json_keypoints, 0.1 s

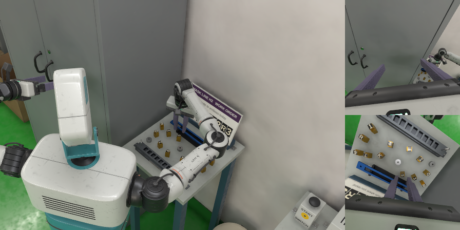R 574 -218 87, 3 1 -100, 16 99 1, 30. L 392 257 404, 85 -38 -37, -26 -90 34, 128. Base. Camera -614 -406 1405, 68 13 -72, 24 -97 5
{"right": {"points": [570.0, -219.0, 207.1, 570.2, -243.1, 86.9, 578.2, -193.5, 87.5]}, "left": {"points": [290.3, 302.7, 448.3, 372.7, 189.9, 429.4, 411.3, 323.5, 379.0]}, "base": [0.0, 0.0, 0.000]}

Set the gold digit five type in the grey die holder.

{"right": {"points": [574.4, -219.2, 200.2, 574.2, -243.9, 80.1, 573.5, -193.7, 80.2]}, "left": {"points": [290.3, 302.6, 448.3, 372.6, 189.7, 429.5, 411.3, 323.3, 379.0]}, "base": [-0.2, 0.0, 0.000]}
